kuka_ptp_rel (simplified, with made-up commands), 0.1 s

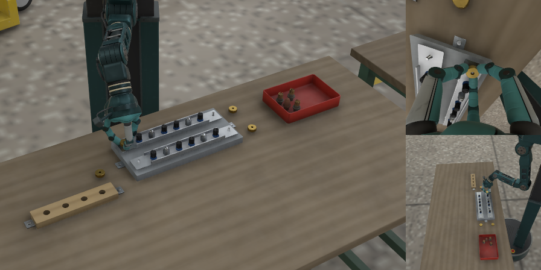R joints 4 -19 119 15 -63 156, 332 8 41, 0 0 -100, -96 -30 0, 18, tips 0 -19 152, 14 8 151, -15 8 151. Torso joints 813. Base. Camera 1784 60 1229, -77 9 -63, 8 100 4

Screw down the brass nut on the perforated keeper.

GRIP(19.0)
